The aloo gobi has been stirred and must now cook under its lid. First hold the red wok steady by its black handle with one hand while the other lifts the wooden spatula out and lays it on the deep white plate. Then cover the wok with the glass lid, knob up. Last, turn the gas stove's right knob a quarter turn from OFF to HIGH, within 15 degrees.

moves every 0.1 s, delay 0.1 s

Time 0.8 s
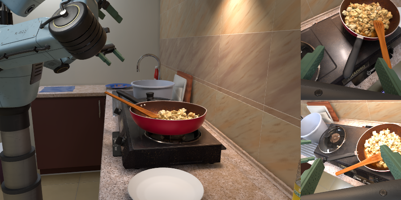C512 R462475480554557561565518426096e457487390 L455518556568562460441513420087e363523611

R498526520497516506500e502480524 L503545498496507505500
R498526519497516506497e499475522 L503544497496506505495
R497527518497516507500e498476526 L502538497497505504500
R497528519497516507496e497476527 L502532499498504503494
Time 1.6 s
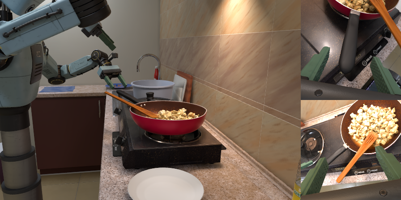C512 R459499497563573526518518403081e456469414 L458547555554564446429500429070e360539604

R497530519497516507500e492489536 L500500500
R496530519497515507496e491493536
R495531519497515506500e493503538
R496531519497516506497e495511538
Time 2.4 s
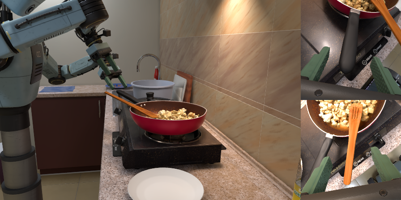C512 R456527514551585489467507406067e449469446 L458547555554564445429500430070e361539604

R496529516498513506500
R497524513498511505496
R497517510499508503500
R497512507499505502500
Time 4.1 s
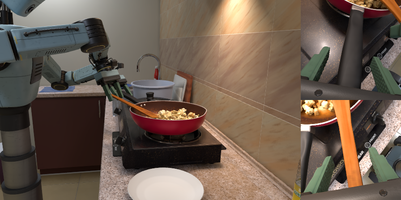C512 R458557519539589476446500416060e447488461 L466560548554564445429500430070e368547598

R501504500 L502503498
R500502500499499500500
L500500500
R500500500500500500460 L499500501500499499460
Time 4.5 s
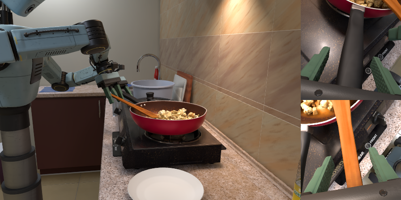C512 R459558519539589475447500415060e447489461 L466560547554564445429500430070e368547598

R500499500500501500460 L500500500500500499460
R500499500500500500460 L500500500500500500460
R500500500500500500460 L500500500500500501460
L500500500500500500461
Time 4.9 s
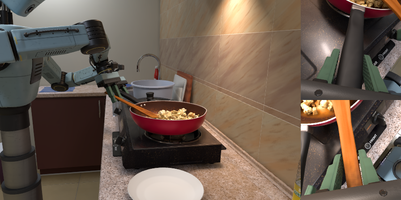C512 R459558519539589475447500415021e447489461 L466560547554564446429500429031e368547598

hold
hold
hold
R500491499
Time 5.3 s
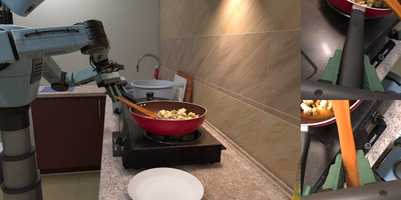C512 R459558519539589475447500415020e447489461 L466560547554564446429500429031e368547598

R500480498
R501469497
R501463493500499500500
R503463481500497499500
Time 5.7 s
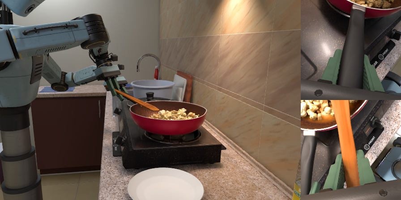C512 R459548518539589475447500415020e448485460 L466560547554564446429500429031e368547598

R505469468499495499500
R506482457499494499500
R507494451499493499500
R508500449499492498500
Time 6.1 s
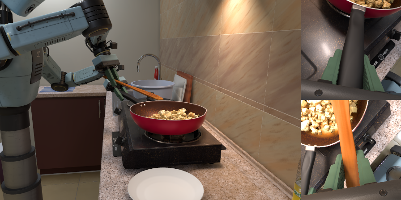C512 R461537500543588479455501411020e454474440 L466560547554564446429500429031e368547598

R508501449499492498500
R507502449499493499500
R508502449499493499500
R508503449499492498500
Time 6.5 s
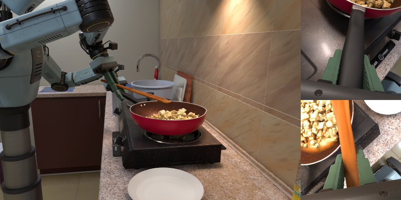C512 R465538481547587483465501406020e457472423 L466560547555564446429500429031e368547598

R508505450499492498500
R509509451499493498500e492504445
R510514452499493499500e488507447
R510520454499494499500
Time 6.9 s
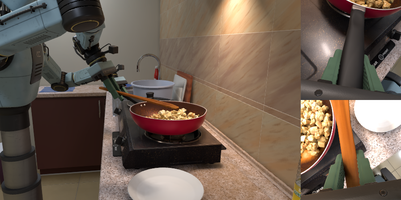C512 R469541459551585489476501403020e456473398 L466560547555564446429500429031e368548598

R511525456499495499500
R511530460499495499500
R510534464499496499500e485522464
R507538468499497499500e486522469
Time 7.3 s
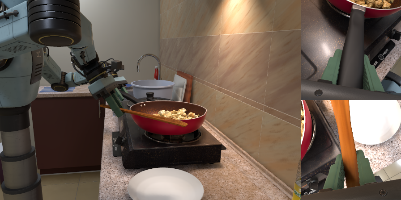C512 R474553441553585492485500401020e450481376 L466560547554564446429500429031e368548598

R504541471500498499500e487524475
R501543474500498499500e489525481
R499545477e489531482
R497546480e490535486 Le501501499
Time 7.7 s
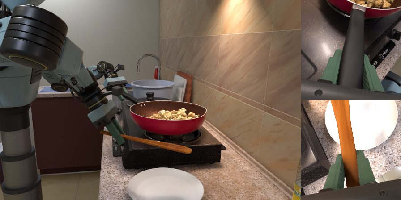C512 R475574428554584494488500401020e443496363 L466560547554564446429500429031e368548598

R497545483e490535490
R498538487e491528492
R499531490e493521495
R500522492e496513498
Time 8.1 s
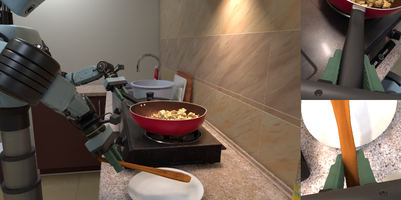C512 R474591422554584494488500401020e439508360 L466560547554564446429500429031e368548598

R500515495e499507500
R500507497
hold
hold
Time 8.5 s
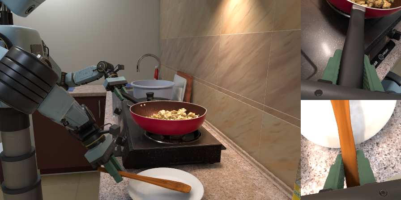C512 R474595420554584494488500401020e439510360 L466560547554564446429500429031e368548598

hold
R500501501
R500503501
R500505501500500499500
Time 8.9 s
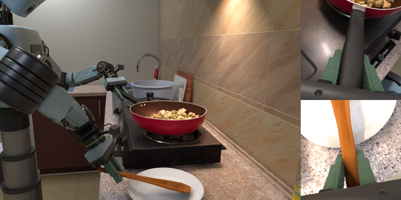C512 R474595420554584494488500401020e439510360 L466560547554564446429500429031e368548598

R500505502
R500505502
R499505501
R499506500
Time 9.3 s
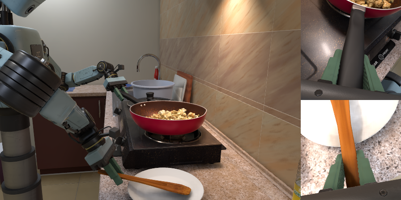C512 R474597421554584494488500401020e440512361 L466560547554564446429500429031e368548598

R500506500
R500506500
R500506500
R500506500
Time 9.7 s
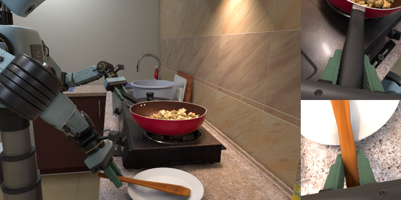C512 R474600421555583494488500401020e440513361 L466560547554564446429500429031e368548598

R500506500
R500500500500500500500
R500499499500500501500
hold
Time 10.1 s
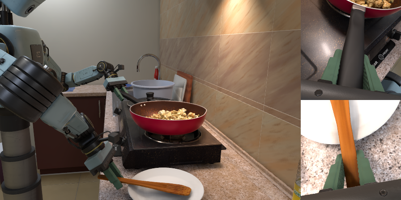C512 R474601421555583494488500401020e440514362 L466560547554564446429500429031e368548598

hold
R500500500
hold
R500500500500500500530
hold
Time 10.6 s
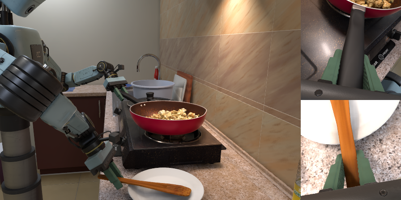C512 R474601421555583494488500401023e440514361 L466560547554564446429500429031e368548598

hold
hold
R500499500 L500500500500500500534
R498492500
